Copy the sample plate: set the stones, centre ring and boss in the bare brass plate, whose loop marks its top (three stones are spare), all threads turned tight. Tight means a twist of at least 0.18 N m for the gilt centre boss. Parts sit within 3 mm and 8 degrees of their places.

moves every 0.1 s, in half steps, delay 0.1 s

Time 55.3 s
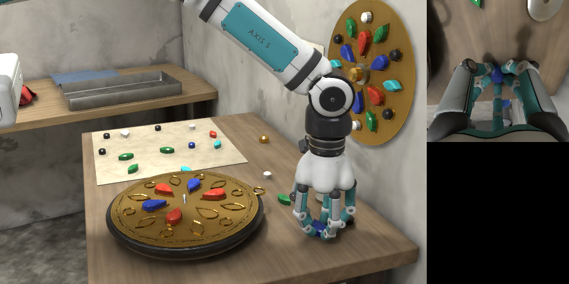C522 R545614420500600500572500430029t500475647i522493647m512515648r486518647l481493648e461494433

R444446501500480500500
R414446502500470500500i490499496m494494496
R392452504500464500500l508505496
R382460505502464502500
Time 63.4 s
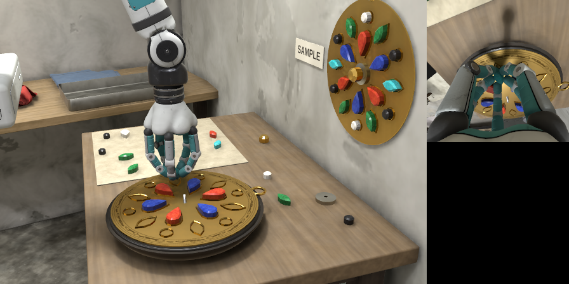C522 R476601455499600497558498419023t500480646i518495647m511515647r488516646l487496646e429448451

R498502498
hold
Ri491501496r506496498l506503497
hold
R500500500498502500500
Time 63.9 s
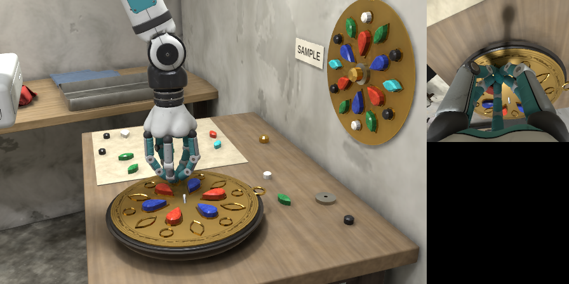C522 R475602454499600497557498418023t500480646i517495647m512515647r488516646l487496646e430449451

R500502500498504500500
R498502500498504498500
R498504498t500503499i493501497m495495497r504496497l505502498
R498504498500500500500t500501500i497501499m498498499r502498499l502501499
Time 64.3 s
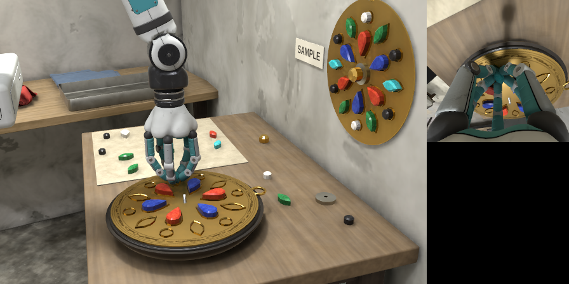C522 R476603455500600495555496416023t500480646i517494647m512515647r488516647l487496647e430449452

Rt500499500i501500500m500501500r500501500l499500500
Rr500501500
Rm501501500r500501500
Rt500499500i501499500r500501500l499500500
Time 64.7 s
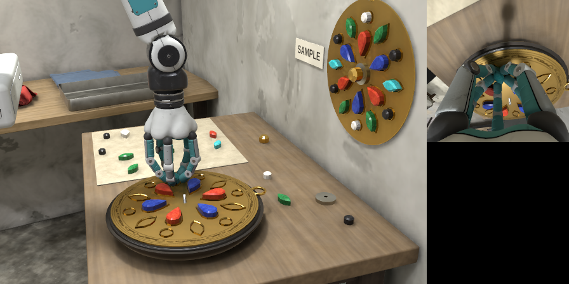C522 R476603455500600495555496416026t500478646i519494647m512516647r487517647l486495647e431449452

Rt500497500i502499500m502502500r499503500l497499500
Rt500494500i507497500m503505500r497505500l493498500
Ri505498499l491497500
Rt500498501m501503500r498502500l492497500
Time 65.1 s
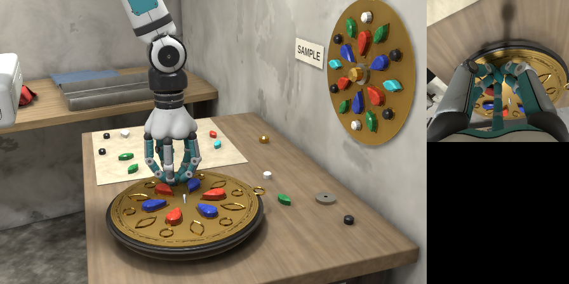C522 R476603454500600495555496416031t500475646i521493647m514518647r486519647l483495647e431449452

R498496500t500501500
R498486500
R494472502
R486460514502502500500
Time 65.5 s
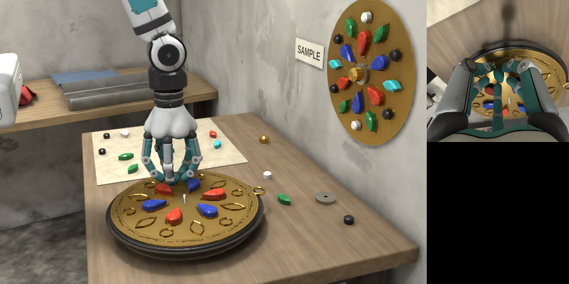C522 R476602455499600495555496416036t500474647i525492646m515521647r484521647l475492647e430449452

R471460531502504500500
R453476557502506500500
R438496577502506500500
R434514583504508500500
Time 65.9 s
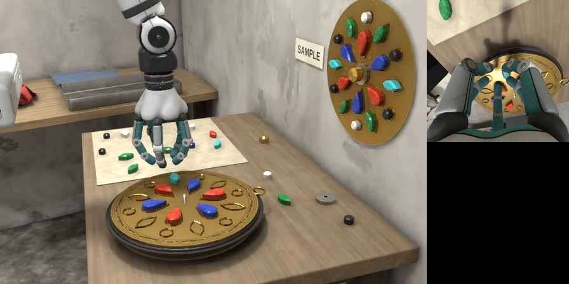C522 R469595462500600497552497415036t500474646i525492646m515521647r484521647l475492647e421443455

R434526579504508500500
R436534575504508500500
R444538567504506500500
R457538551504506500500
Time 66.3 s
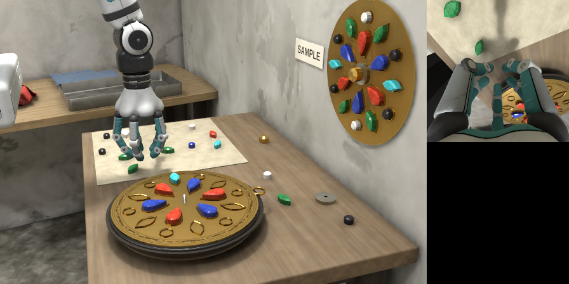C522 R455600480500600498547498412036t500474646i525492646m515521647r484521647l475492647e419444465

R469532535
R484524518502502500500
R492514506502502500500
R496506500
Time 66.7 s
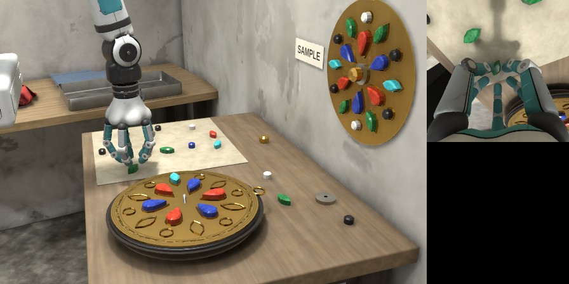C522 R448607489500600499545499411036t500474646i525492646m515521647r484521647l475492647e421448473

hold
R500498498
hold
R500502498
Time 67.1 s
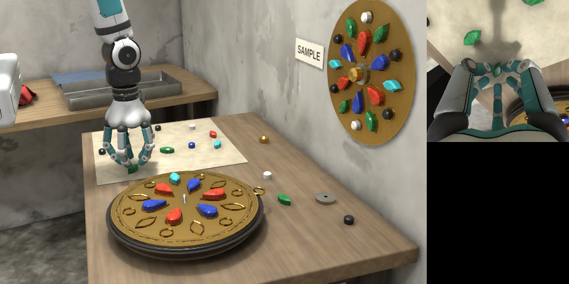C522 R447608489500600500544500410036t500474646i525492646m515521647r484521647l475492647e422448473

R500516498
R500524498
R500522498
R500516498t500502501i498501501m498497500r502497500l503501500
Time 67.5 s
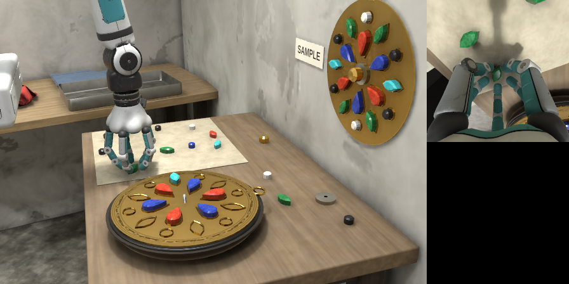C522 R448612489500600500544500410036t500474646i525492646m515521647r484521647l475492647e425451475

Rt500504501i496501501m497495500r504495500l505502500
R498500498t500505500i495502500m497495500l505502500
Rt500506499i494502499m496495499r504495499l506502499
Rt500506499i494502499m496495499r504495499l506502499
